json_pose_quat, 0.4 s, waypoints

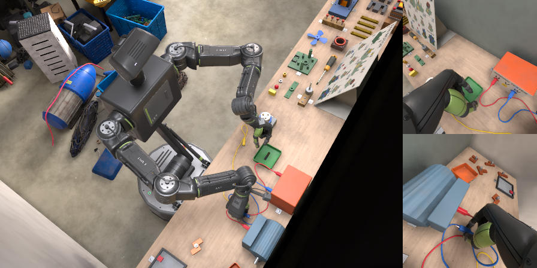R 592 -147 61, 14 17 -98, -6 -98 -18, 1, tips 15 35 124, 16 58 125, 7 45 62, -10 43 56, -22 42 50. L 521 112 187, 19 -46 -87, -45 -82 34, 11, tips 15 -29 125, 15 -66 125, 6 -43 74, -10 -40 66, -21 -39 60. Base. Camera 794 -501 1492, -34 35 -87, 83 55 -10
{"right": {"position": [0.592, -0.147, 0.061], "rotation": [0.086, -0.993, 0.035, -0.070], "gripper": 0.001, "thumb": [0.015, 0.035, 0.124], "index": [0.016, 0.058, 0.125], "middle": [0.007, 0.045, 0.062], "ring": [-0.010, 0.043, 0.056], "little": [-0.022, 0.042, 0.050]}, "left": {"position": [0.521, 0.112, 0.187], "rotation": [0.213, 0.943, -0.207, 0.147], "gripper": 0.011, "thumb": [0.015, -0.029, 0.125], "index": [0.015, -0.066, 0.125], "middle": [0.006, -0.043, 0.074], "ring": [-0.010, -0.040, 0.066], "little": [-0.021, -0.039, 0.060]}, "base": [0.000, 0.000, 0.000]}

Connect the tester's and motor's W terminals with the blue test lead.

{"right": {"position": [0.607, -0.147, 0.061], "rotation": [0.088, -0.992, 0.034, -0.079], "thumb": [0.016, 0.050, 0.119], "index": [0.019, 0.044, 0.120], "little": [-0.021, 0.041, 0.052]}, "left": {"position": [0.521, 0.112, 0.188], "thumb": [0.015, -0.028, 0.124], "index": [0.015, -0.065, 0.125], "ring": [-0.010, -0.041, 0.065], "little": [-0.022, -0.039, 0.059]}}
